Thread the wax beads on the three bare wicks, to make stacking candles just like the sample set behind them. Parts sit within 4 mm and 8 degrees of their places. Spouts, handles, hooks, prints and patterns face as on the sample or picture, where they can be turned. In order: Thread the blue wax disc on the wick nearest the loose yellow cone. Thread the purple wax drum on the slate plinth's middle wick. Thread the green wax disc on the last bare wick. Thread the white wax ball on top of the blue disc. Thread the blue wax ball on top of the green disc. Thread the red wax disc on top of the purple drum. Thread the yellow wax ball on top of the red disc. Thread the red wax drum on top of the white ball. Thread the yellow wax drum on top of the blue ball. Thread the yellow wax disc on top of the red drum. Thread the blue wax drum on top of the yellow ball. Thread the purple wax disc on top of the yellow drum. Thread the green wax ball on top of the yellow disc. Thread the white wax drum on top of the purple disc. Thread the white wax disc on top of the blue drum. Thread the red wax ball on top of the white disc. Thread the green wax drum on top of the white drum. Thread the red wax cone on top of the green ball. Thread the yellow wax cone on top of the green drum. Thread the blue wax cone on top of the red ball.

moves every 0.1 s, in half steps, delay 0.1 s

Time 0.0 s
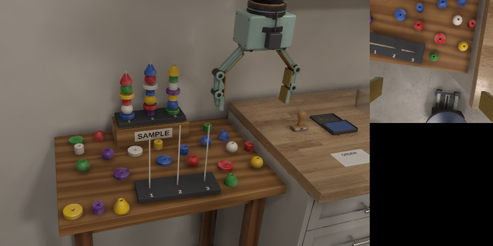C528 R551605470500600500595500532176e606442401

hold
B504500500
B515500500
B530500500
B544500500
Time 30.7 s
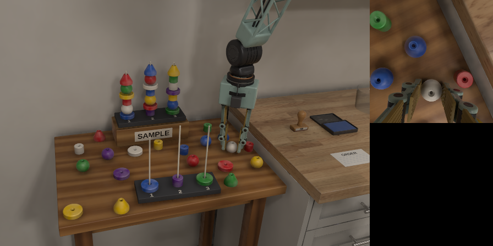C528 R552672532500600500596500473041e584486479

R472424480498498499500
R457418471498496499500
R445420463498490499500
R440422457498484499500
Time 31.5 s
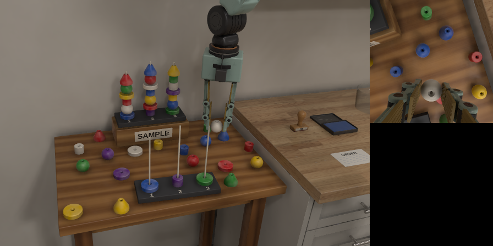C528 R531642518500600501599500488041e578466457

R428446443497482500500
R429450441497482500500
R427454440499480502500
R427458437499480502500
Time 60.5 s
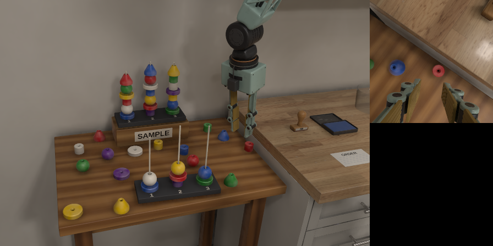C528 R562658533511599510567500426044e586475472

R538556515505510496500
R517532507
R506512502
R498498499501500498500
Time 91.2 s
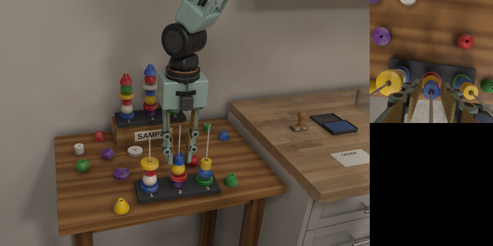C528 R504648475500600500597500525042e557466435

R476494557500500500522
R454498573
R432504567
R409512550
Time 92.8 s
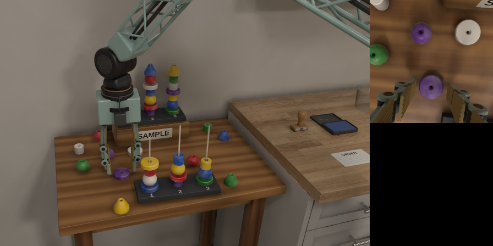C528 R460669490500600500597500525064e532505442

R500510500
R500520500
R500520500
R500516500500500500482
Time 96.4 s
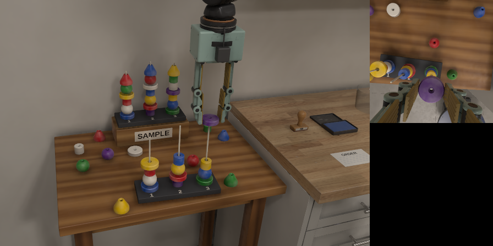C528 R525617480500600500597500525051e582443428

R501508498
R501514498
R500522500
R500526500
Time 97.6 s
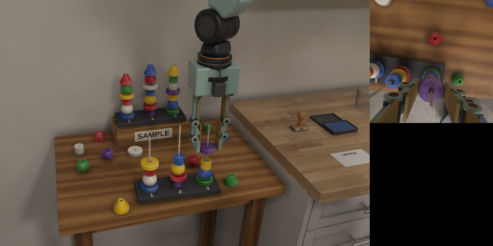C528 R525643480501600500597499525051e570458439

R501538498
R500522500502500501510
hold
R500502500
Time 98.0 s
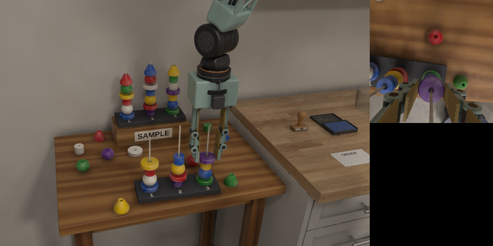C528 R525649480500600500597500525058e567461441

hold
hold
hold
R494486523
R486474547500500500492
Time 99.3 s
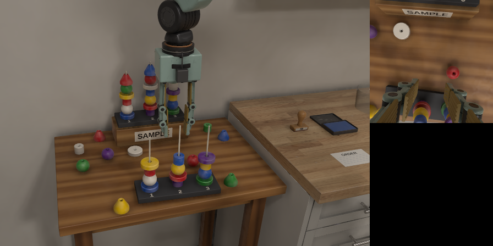C528 R496640500501600499597499525054e557475446

R392518499
R392520496
R394526493
R395528491
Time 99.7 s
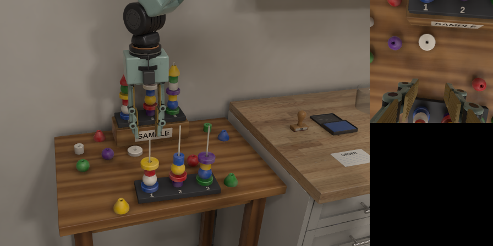C528 R474643500502600499597498525054e544488444

R395532491
R395536491
R398540491
R401544490
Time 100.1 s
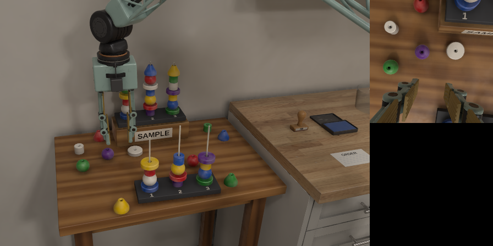C528 R452650498502600499597498525054e532506443

R405552491
R411556490
R427554492
R447542494
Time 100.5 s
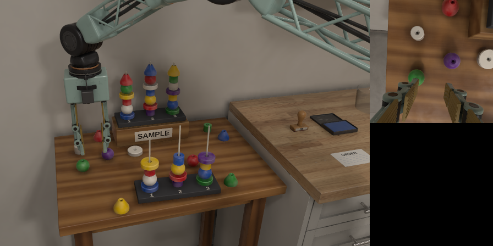C528 R433660496502600499597498525054e522528441

R472524497
hold
hold
hold
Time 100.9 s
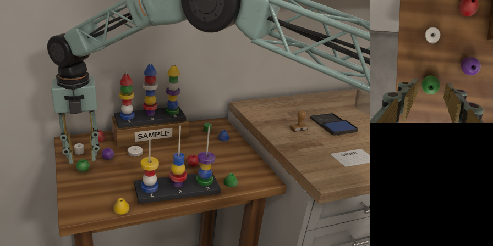C528 R428664495501600500597499525054e521532441

R500526500
R497548500
R497548500
R500526500500500500482
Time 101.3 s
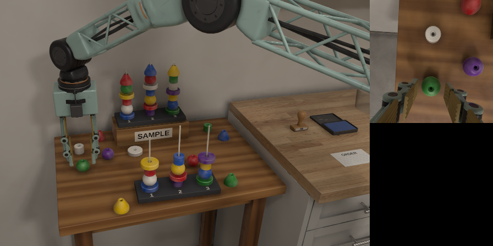C528 R428671495500600500597500525054e520537441

R500506500
hold
hold
R500502500
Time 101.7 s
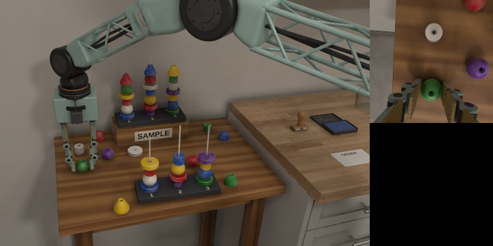C528 R428672495500600500597500525041e519537441

hold
R500502500500500500493
R500502500500500500504
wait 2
R507474497
R517444493
R533410485
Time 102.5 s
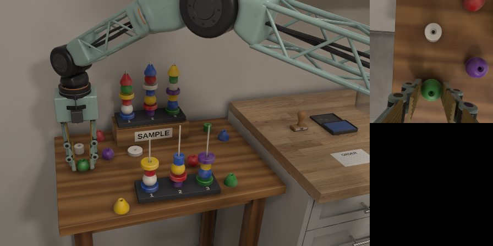C528 R429667495500600500597500525041e521531441

R545404478
R554404473
R561404470
R567410469
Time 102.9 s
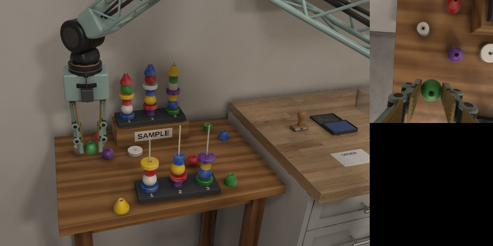C528 R440648490498600501597502525041e529504436

R571414467
R575420465
R577424465
R584432462
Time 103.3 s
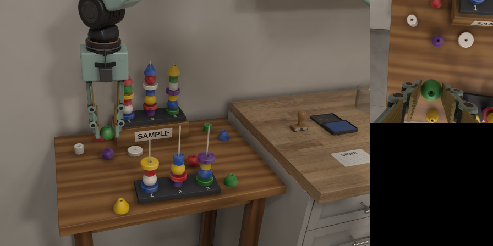C528 R456631483498600501597502525041e541480431

R588442460
R593456456
R596470456
R581488463
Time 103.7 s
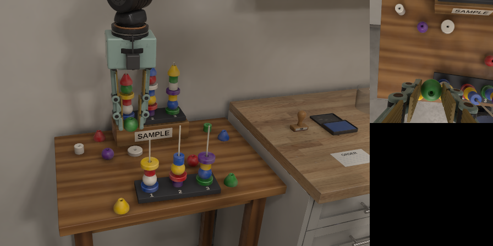C528 R475621474498600501597502525041e554462424

R563498471
R533504485
R512504494498500496500
R500502500
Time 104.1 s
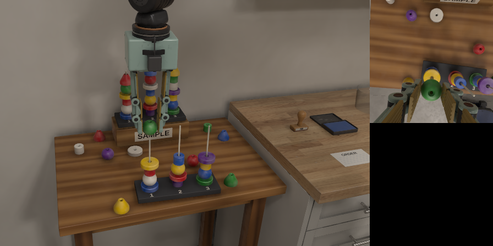C528 R484621470499600500597500525041e558457423

hold
hold
hold
R500506500
R500514500
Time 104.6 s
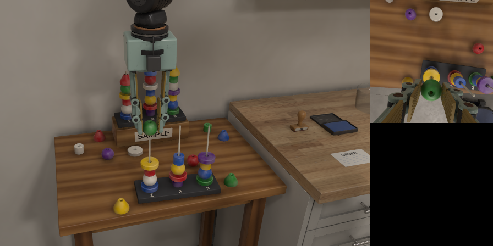C528 R484621470500600500597500525041e558458423

R500522500
R500526500
R500536500
R500548500
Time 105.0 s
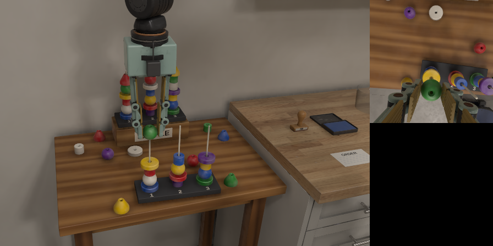C528 R483626470500600500597500525041e555461424

R500554500
R500554500
R500552500
R500550500
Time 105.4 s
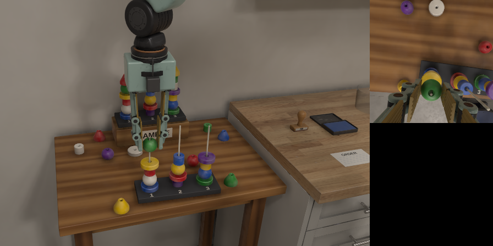C528 R484639470500600500597500525041e551467427

R500538500
R500520500502500501510
R500508500
hold
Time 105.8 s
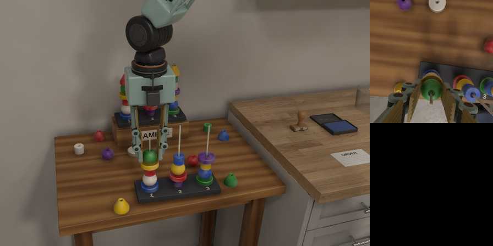C528 R484644470500600500597500525041e549470429

hold
hold
hold
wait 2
R492496524
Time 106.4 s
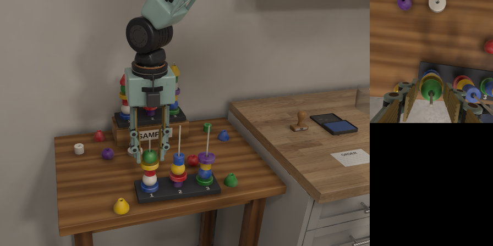C528 R483644470500600500597500525052e548470428

R483492552500500500492
R467490577500500500500
R451492585503498502500
R435496584509498504500
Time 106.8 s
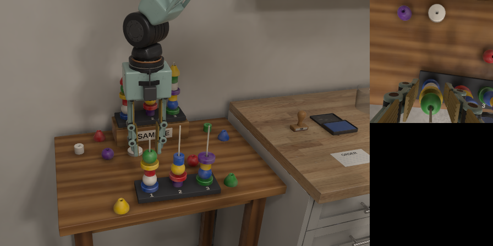C528 R478642481500600500597500525044e547476435

R426502575514496505500
R418508566518496506500
R412512560520496507500
R409516555520496507500
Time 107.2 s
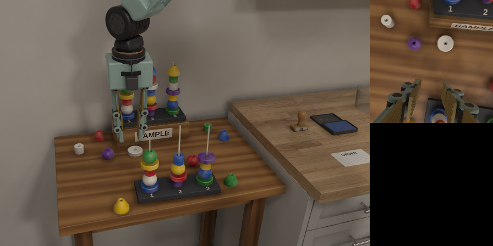C528 R463643497498600508596500527044e540488438

R406518551520496507500
R406524551519496508500
R409530548519496508500
R410536546520494510500
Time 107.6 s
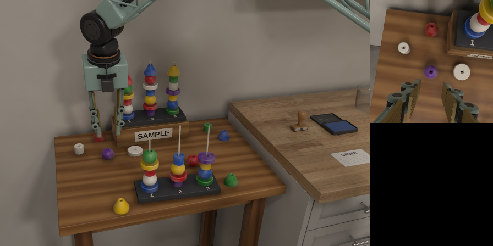C528 R443647507496598517595499530044e531504439

R411544544520494510500
R418556542516496509500
R427564539513498507500
R445562529
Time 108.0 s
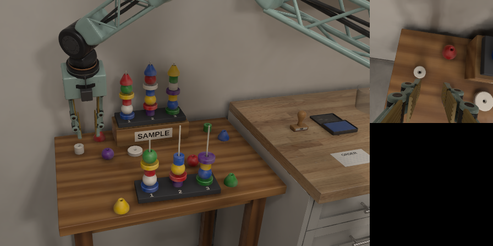C528 R426657516492596526595499532044e522526440

R463552517
R481530509
hold
hold
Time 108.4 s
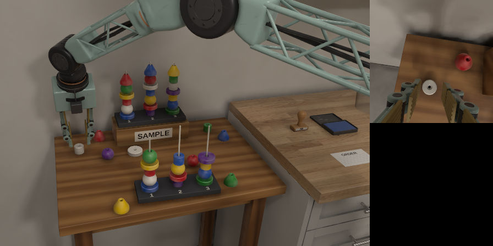C528 R419666520491596528595499533044e520536441

R498498499
R498504499
R498524499
R497542500
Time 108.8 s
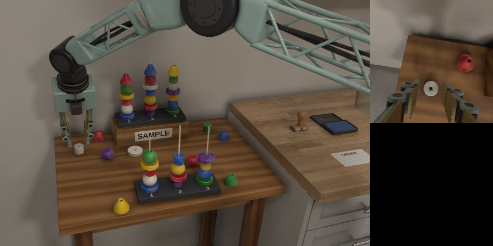C528 R419666520490595529594500533044e520536441

R499542502
R499524502502500501482
R500508500
hold
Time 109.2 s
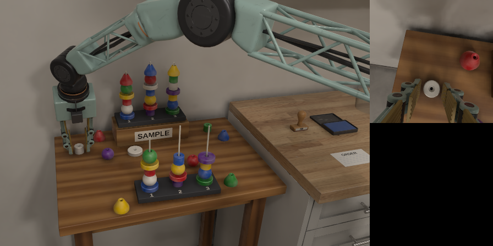C528 R419673520490595529595500533043e519540441

hold
hold
hold
R500500500500500500493
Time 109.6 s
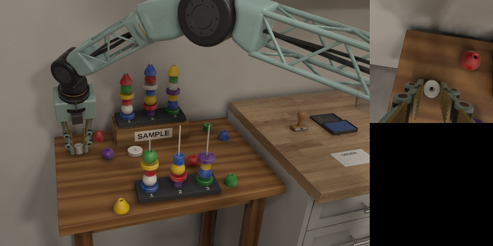C528 R419673520490595529594500533031e519540441

R500500500500500500504
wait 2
R507472497
R516442495
R536412484
R552410479497502498500
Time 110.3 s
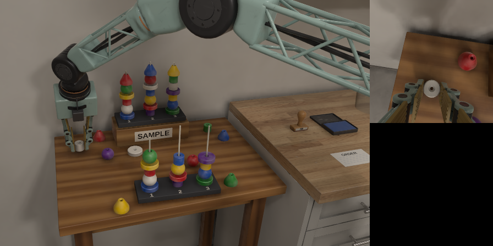C528 R421665519489595530594501533031e522527440

R567414472497506498500
R577418469495510496500
R582428468496514495500
R585432468497516493500
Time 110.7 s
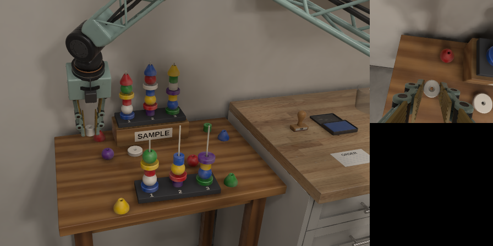C528 R435648513488594531596502529031e531500436

R589438466497518493500
R591440462496518495500
R593446464496516495500
R596450463496516495500
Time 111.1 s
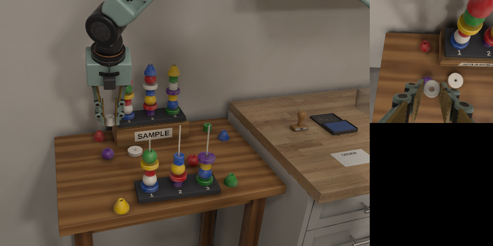C528 R454635505492595532598502518031e542479430

R599452463496518495500
R600456461496518495500
R599462463497516493500
R601466462497516493500
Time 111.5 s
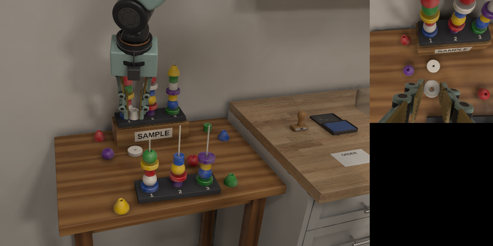C528 R474625497495595532600503508031e553462424

R604468462497518493500
R605472460496518495500
R605478460496516495500
R605482460496514495500
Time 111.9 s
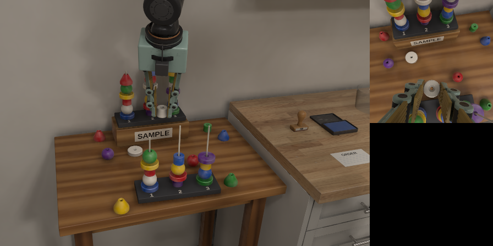C528 R496618489499595532600502497031e565449419

R605488460498512496500
R604496462
R589502468
R568504478
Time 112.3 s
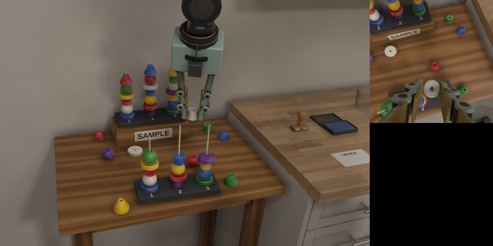C528 R518616480501595532600502491031e576440414

R537504490
hold
R499502502498502496500
hold
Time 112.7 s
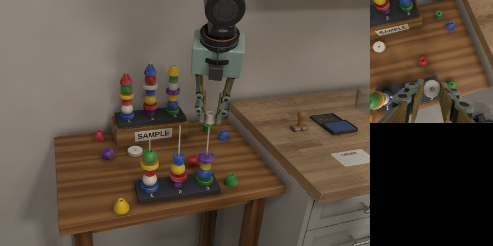C528 R525616478502595531600501491031e578439414

hold
hold
hold
hold
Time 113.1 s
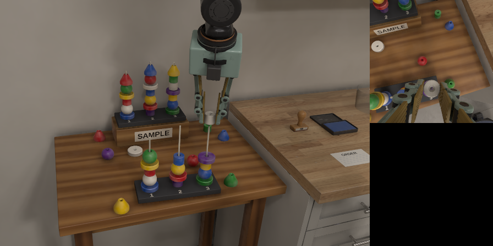C528 R524617478503595531600500490031e577439414

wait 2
R499506502
R499514502
R500520500
R503526500
R503540500
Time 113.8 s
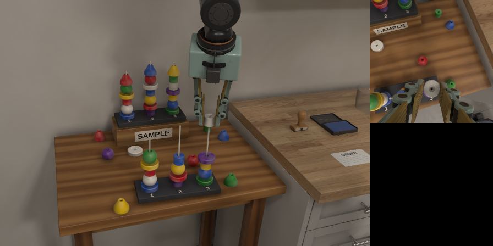C528 R524620478503595531599500490031e575441416

R500558500
R497574500
R500582500
R500576500
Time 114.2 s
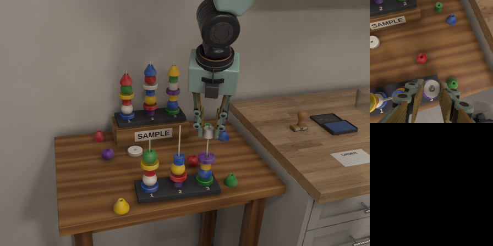C528 R524633479504595530599499490031e566450422

R500558500
R500536500
R500520500500500500510
R500508500
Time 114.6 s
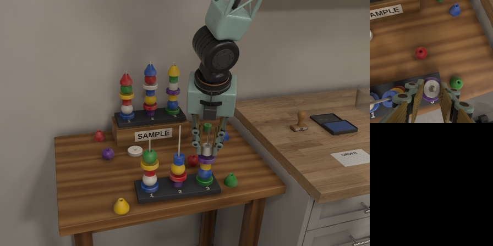C528 R524644479503595531599500490031e561456426

hold
hold
hold
hold
R504490525
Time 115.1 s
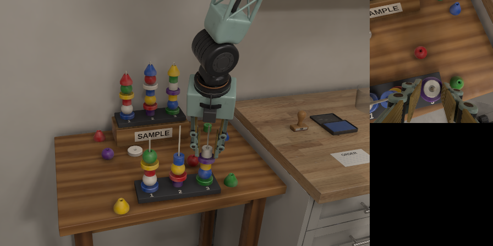C528 R524645479503595531599500490042e561456426

R504482552499498502522
R499480573494494501500
R490486579493492500500
R474490580491490499500
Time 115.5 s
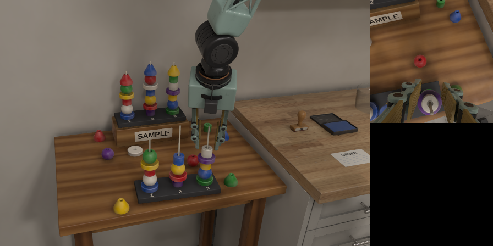C528 R524641490503596528600500493053e566457433

R461496575490488500500
R442504569490488500500
R427512563490486500500
R413518556490486500500
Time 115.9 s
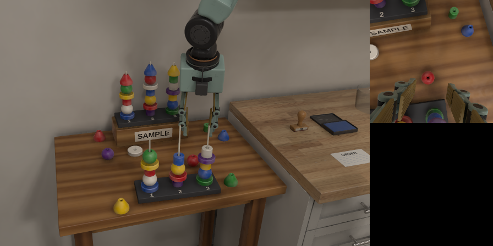C528 R515641505502598520600498500064e564465443

R406520551490486503500
R404526544490484503500
R403530539490484503500
R403538536490484503500
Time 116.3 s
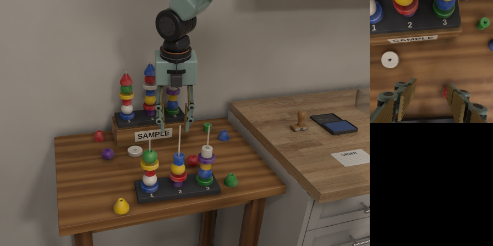C528 R495645515502599511599497512064e555481451

R407548534490484503500
R412558530490486503500
R421574524492488504500
R434580519495492504500
